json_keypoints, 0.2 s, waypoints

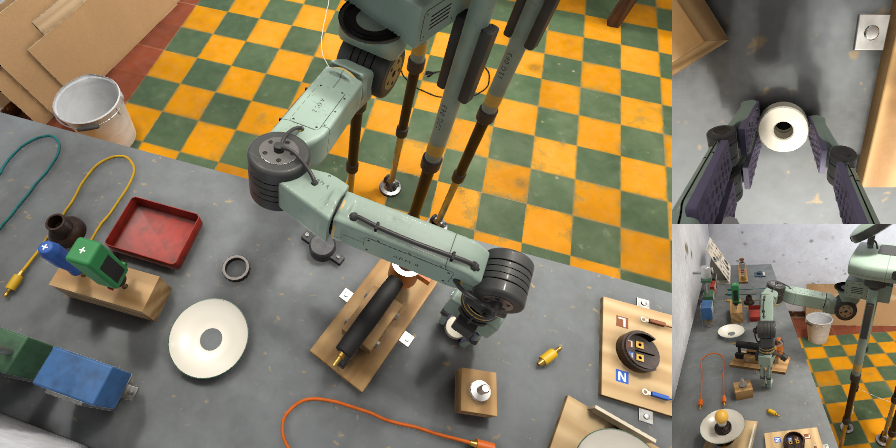R 443 470 28, 0 0 -100, 17 -98 0, 39. Base. Camera 750 466 824, -32 -34 -89, -74 68 0
{"arm": {"points": [443.8, 470.6, 147.5, 438.1, 499.5, 27.5, 448.4, 441.3, 27.6]}, "base": [0.0, 0.0, 0.000]}

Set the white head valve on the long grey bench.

{"arm": {"points": [442.6, 470.5, 144.2, 439.0, 495.1, 24.2, 447.6, 446.0, 24.2]}, "base": [-0.6, -0.1, 0.000]}
